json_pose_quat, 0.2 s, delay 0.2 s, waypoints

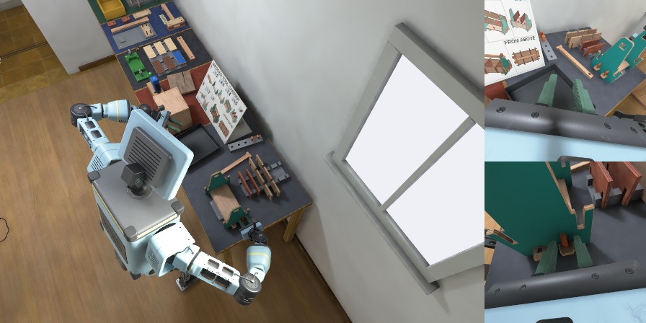R 405 -235 60, 14 82 -55, 98 -17 0, 30. L 421 367 237, 56 -68 -47, -77 -64 0, 30. Base. Camera 30 -698 1791, 30 38 -87, 78 -62 0
{"right": {"position": [0.405, -0.235, 0.060], "rotation": [0.304, -0.676, -0.567, -0.361], "gripper": 0.030}, "left": {"position": [0.421, 0.367, 0.237], "rotation": [0.219, 0.777, -0.363, 0.465], "gripper": 0.030}, "base": [0.000, 0.000, 0.000]}

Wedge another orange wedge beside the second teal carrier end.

{"right": {"position": [0.442, -0.256, 0.101], "rotation": [0.305, -0.673, -0.568, -0.362]}, "left": {"position": [0.421, 0.366, 0.237]}}
